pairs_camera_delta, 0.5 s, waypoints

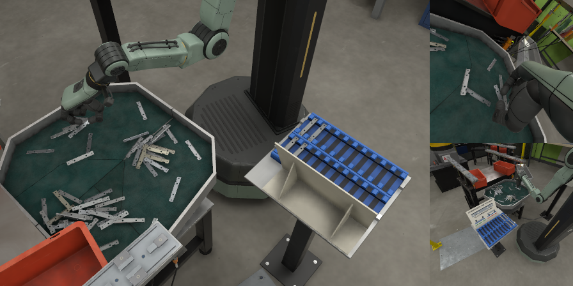R -386 -62 1227, 1 58 82, -100 6 -3, 6, tips 22 39 129, 24 74 131, 8 53 90, -13 48 80. Base. Camera 1010, -1 -58 -81

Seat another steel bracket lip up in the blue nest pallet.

position x=+2 y=+29 z=+0 rotation rx=-0.3 ry=-0.9 rz=+0.6 grip=+1 thumb thumb_x=+0 thumb_y=-1 thumb_z=+0 index index_x=+0 index_y=+0 index_z=+0 middle middle_x=+0 middle_y=-1 middle_z=+0 ring ring_x=+0 ring_y=+0 ring_z=+0 | base forward=+0 left=+0 turn_left=+0.0
